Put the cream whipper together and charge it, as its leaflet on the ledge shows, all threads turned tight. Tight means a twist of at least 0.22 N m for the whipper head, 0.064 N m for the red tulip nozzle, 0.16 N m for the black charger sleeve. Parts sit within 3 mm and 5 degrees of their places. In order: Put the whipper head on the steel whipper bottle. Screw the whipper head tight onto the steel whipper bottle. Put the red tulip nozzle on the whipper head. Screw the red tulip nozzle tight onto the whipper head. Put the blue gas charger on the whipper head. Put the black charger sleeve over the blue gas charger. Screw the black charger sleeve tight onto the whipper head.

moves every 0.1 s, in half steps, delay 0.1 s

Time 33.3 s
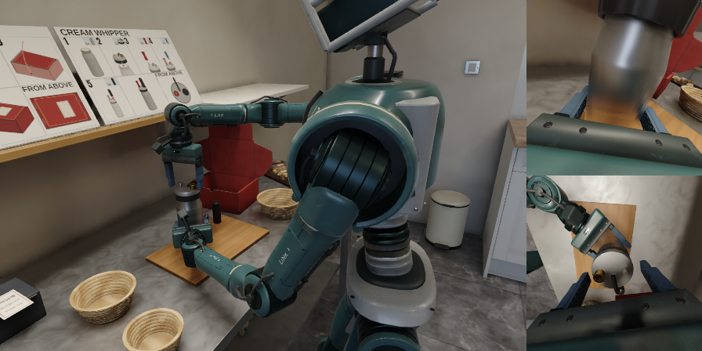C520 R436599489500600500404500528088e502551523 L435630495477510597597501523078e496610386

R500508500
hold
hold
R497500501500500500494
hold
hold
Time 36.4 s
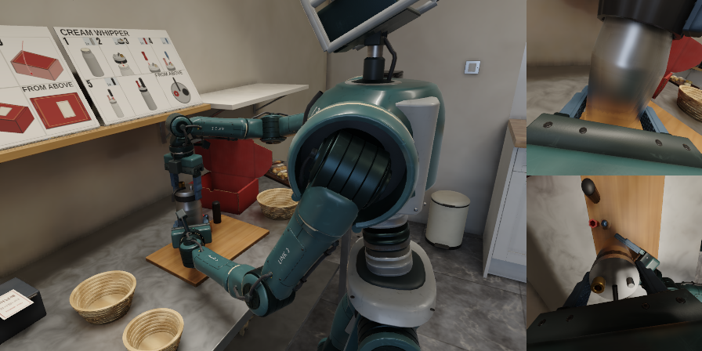C520 R436604489501600500586499449074e503562520 L435630495479510597598500521078e495609386

R498490499 L501488498
R501488489 L503486490
R503488479 L504486480
R504492468 L508492468
R506496464 L508494464
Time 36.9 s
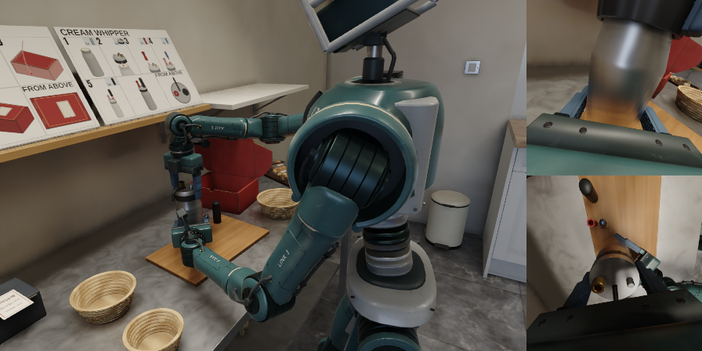C520 R437603487501600500586499448074e502562519 L436629493478511597598500522078e495611382

R506498469 L508496468
R504498477 L506496476
R502500488 L502500488
R498504495
R498504499 L500502500
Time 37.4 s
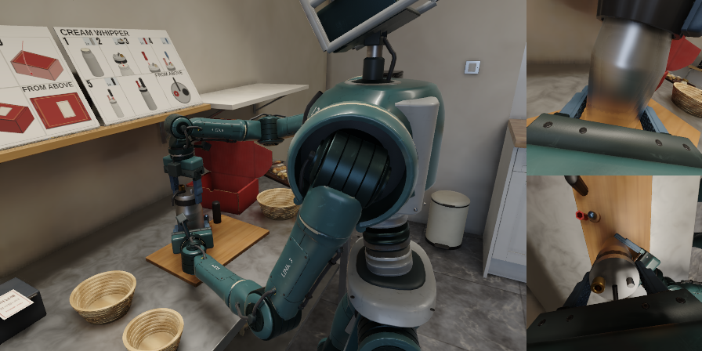C520 R438603480501600500585499448074e501563517 L437629486478510597598500522078e497613375

R497504501 L500500500
R500502500 L500498500
L500498500
hold
R497500501499504502500
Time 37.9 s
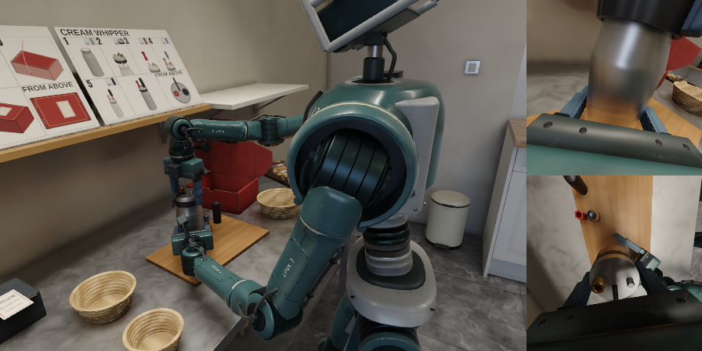C520 R438604480501600500585499448074e501563517 L437630486478510597598500522078e497613376

hold
R497502501499504502514
hold
R500500500
hold
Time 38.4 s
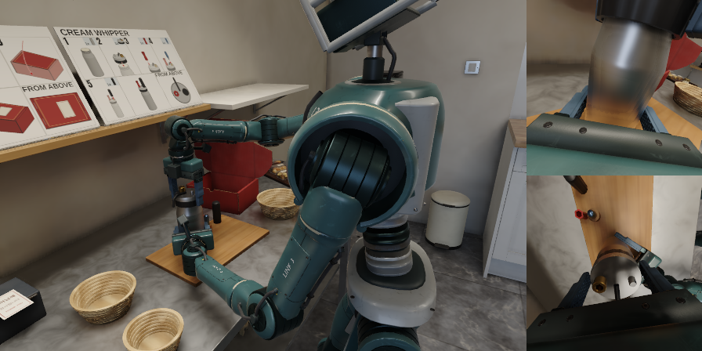C520 R438604480500600500585499447088e501564517 L437630486477510597597501523078e497613376

R503496499
R500476500
R499450502502498501496
R499432511503488506500
R500432525505472512489
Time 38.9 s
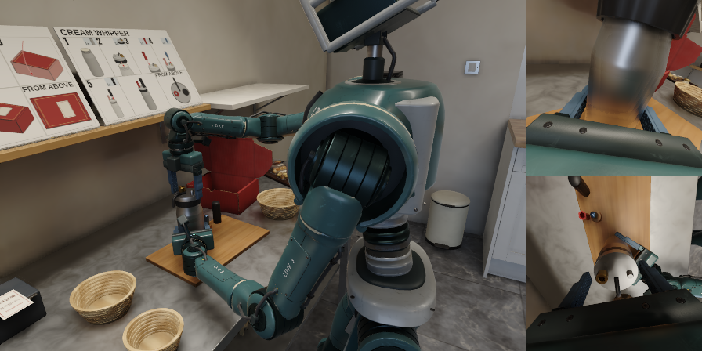C520 R438597480499600500585501448084e500561518 L437630486477510597597500523078e498613376

R497458551512446520500e530464546
R496490571520422527486e551480560
R497524580522410523500
R500546580521410512489
R504568568516420495500
